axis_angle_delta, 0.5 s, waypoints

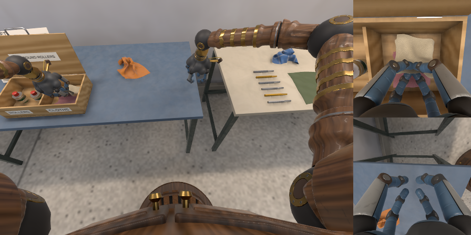R 789 -166 120, 21 0 -98, -69 71 -15, 35, tips 0 -28 179, 27 0 179, 0 27 179, -27 0 179. L 764 635 74, 29 0 -96, 67 -71 21, 6, tips 0 14 176, 10 4 176, -2 -11 177, -12 -2 176. Base. Camera 106 -2 794, 51 -4 -86, -7 -100 0

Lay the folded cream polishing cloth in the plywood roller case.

right position: 0.0 0.0 0.0; rotation: 1.00 0.09 -0.03 0.1; gripper: 3.5; thumb: 0.0 0.1 0.0; index: 0.0 0.0 0.0; middle: 0.0 0.0 0.0; ring: 0.0 0.0 0.0
left position: -2.6 0.2 -1.6; rotation: -0.01 1.00 0.00 6.9; gripper: 0.0; thumb: 0.0 -1.5 -0.9; index: -2.4 -0.4 -1.7; middle: 0.2 2.5 -1.7; ring: 2.2 0.2 -1.5
base: 0.1 0.0 0.0
